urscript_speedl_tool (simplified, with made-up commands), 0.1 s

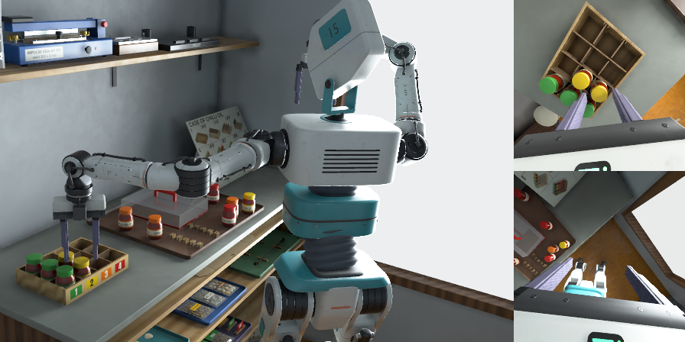R 244 401 1963, 0 100 0, 97 0 24, 128. L -418 734 1312, 0 100 0, 96 0 29, 62. Base. Camera 1679, 3 33 94, 100 -8 0

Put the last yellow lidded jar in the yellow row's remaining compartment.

right: speedl(in_tool([0.000, 0.000, 0.000, 0.00, 0.00, 0.00]), a=5)
right: rq_move(0)
left: speedl(in_tool([0.089, 0.105, -0.115, 0.00, 0.00, 0.00]), a=5)
left: rq_move(132)
set_base([0.000, 0.000, 0.00])
